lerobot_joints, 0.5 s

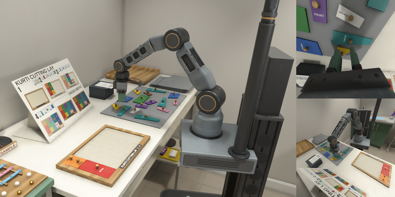R joints 23 32 95 0 53 -31, 508 -189 74, 0 1 -100, -13 99 1, 25. Torso joints 424. Base. Camera 255 1140 651, 7 -92 -39, -99 -10 5
{"j1.pos": 23.0, "j2.pos": 31.8, "j3.pos": 95.1, "j4.pos": 0.3, "j5.pos": 53.3, "j6.pos": -30.6, "grip.pos": 27, "t1.pos": 424.4, "forward.pos": 0.0, "left.pos": 0.0, "turn_left.pos": 0.0}

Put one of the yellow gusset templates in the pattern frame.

{"j1.pos": 38.8, "j2.pos": 41.1, "j3.pos": 80.4, "j4.pos": -0.3, "j5.pos": 58.6, "j6.pos": -51.6, "grip.pos": 27, "t1.pos": 424.4, "forward.pos": 0.0, "left.pos": 0.0, "turn_left.pos": 0.0}
